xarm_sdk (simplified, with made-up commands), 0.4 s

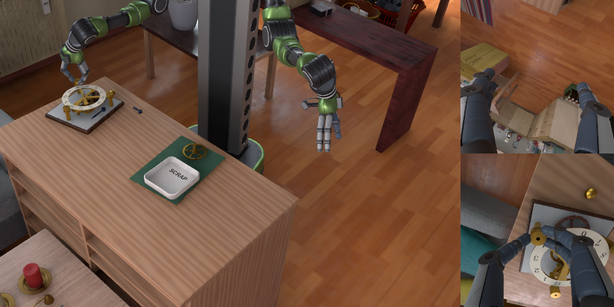R 477 -368 885, -1 1 -100, -28 96 1, 17, tips 0 -18 144, 12 15 146, -12 17 146. L 531 686 1057, 33 34 -88, -94 6 -33, 126, tips 0 75 145, 12 -74 147, -12 -74 147. Base. Camera 1766 919 2073, -68 -31 -67, -45 89 4
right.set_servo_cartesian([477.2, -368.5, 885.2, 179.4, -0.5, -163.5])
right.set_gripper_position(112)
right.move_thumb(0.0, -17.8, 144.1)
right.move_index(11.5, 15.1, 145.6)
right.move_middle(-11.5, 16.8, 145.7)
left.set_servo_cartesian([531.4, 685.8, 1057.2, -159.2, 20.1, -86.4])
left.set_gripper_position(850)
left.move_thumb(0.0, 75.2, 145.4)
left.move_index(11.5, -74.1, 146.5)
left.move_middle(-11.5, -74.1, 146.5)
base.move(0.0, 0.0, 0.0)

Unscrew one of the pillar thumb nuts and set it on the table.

right.set_servo_cartesian([478.0, -368.4, 887.1, 179.8, 0.0, -121.1])
right.set_gripper_position(11)
right.move_thumb(0.0, -3.7, 138.1)
right.move_index(11.5, 5.8, 142.1)
right.move_middle(-11.5, 5.7, 141.7)
left.set_servo_cartesian([531.8, 686.0, 1057.1, -159.2, 20.0, -86.4])
base.move(0.0, 0.1, 0.0)
